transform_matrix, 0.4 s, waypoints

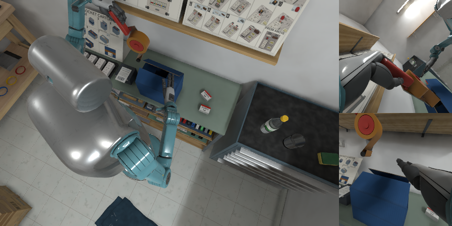R 354 7 1117, 6 69 -72, 88 31 37, 29, tips 56 104 74, 26 143 96, 5 154 102. L 366 286 1413, 21 -50 -84, -30 78 -54, 16, tips 16 -30 124, 19 -61 125, 4 -60 126. Base. Camera 59 -374 2072, 23 25 -94, 72 -69 -1
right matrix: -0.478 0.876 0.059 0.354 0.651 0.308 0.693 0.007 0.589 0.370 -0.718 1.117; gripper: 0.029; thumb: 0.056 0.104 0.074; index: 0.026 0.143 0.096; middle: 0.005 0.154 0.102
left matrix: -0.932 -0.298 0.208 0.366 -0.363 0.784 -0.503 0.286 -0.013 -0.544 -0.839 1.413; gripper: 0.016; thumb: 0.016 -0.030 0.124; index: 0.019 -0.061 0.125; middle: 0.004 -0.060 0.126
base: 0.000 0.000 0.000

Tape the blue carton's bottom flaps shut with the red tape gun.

right matrix: -0.785 0.608 0.117 0.396 0.581 0.657 0.481 0.082 0.216 0.446 -0.869 1.102; thumb: 0.056 0.104 0.073; index: 0.027 0.143 0.097; middle: 0.004 0.153 0.102
left matrix: -0.931 -0.300 0.209 0.366 -0.365 0.783 -0.503 0.287 -0.013 -0.545 -0.839 1.414; gripper: 0.001; thumb: 0.020 -0.057 0.114; index: 0.020 -0.041 0.117; middle: 0.005 -0.050 0.121
